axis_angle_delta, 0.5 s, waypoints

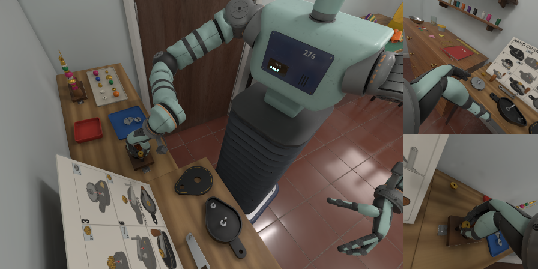R 530 -193 60, 0 0 -100, 62 -79 0, 14, tips 12 26 105, 20 52 106, 6 52 105. L 340 323 154, 54 -71 -45, -72 -67 19, 81, tips 13 10 103, 18 -89 104, 3 -89 105. Base. Camera 682 184 601, -50 -42 -76, -71 70 8

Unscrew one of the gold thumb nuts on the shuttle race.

right position: 0.0 0.0 -0.1; rotation: 0.11 -0.13 0.99 0.6; gripper: 0.0; thumb: 0.3 2.5 -1.1; index: -0.3 -1.4 -0.5; middle: -0.1 -1.1 -0.5
left position: -0.1 -0.1 -0.1
base: 0.0 0.0 0.0
